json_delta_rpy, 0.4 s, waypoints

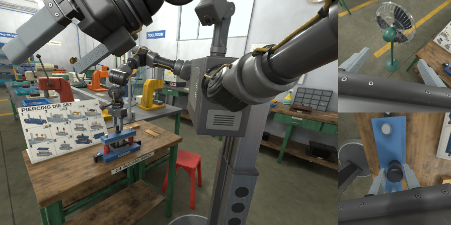R 523 -164 163, 0 0 -100, 83 -56 0, 39. L 409 449 530, 80 4 -60, -6 -99 -15, 110. Base. Camera 237 702 536, -1 -96 -29, -100 -1 6

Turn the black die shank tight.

{"right": {"position": {"x": 0.5, "y": -0.4, "z": 0.6}, "rotation": {"roll": 0.2, "pitch": 0.2, "yaw": 50.4}}, "left": {"position": {"x": 0.6, "y": -0.2, "z": 0.5}}}
